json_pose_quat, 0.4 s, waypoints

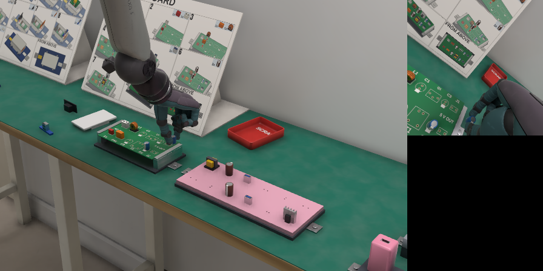R 465 270 70, 1 1 -100, 64 77 1, 2, tips 15 34 125, 16 58 126, 6 43 71, -10 40 63, -21 39 57. Camera 523 -934 726, 0 88 -48, 100 0 0
{"arm": {"position": [0.465, 0.270, 0.070], "rotation": [0.001, 0.340, 0.940, 0.006], "gripper": 0.002, "thumb": [0.015, 0.034, 0.125], "index": [0.016, 0.058, 0.126], "middle": [0.006, 0.043, 0.071], "ring": [-0.010, 0.040, 0.063], "little": [-0.021, 0.039, 0.057]}}

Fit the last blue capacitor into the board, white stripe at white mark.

{"arm": {"position": [0.435, 0.312, 0.060], "rotation": [0.003, 0.340, 0.940, 0.007], "gripper": 0.000, "thumb": [0.015, 0.038, 0.124], "index": [0.017, 0.053, 0.125], "ring": [-0.010, 0.041, 0.064]}}
